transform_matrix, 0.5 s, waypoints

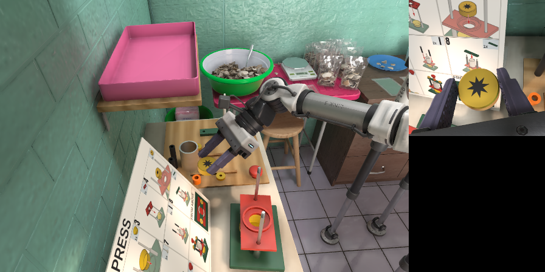R 826 -8 198, 77 10 -63, 12 -99 -1, 49. Base. Camera 919 444 678, -15 -74 -65, -97 23 -5
matrix: 0.626 0.124 0.770 0.826 0.073 -0.992 0.101 -0.008 0.776 -0.007 -0.630 0.198; gripper: 0.049
base: 0.000 0.000 0.000

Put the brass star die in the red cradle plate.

matrix: 0.632 0.070 0.772 0.805 0.040 -0.998 0.057 0.085 0.774 -0.006 -0.634 0.211; gripper: 0.040
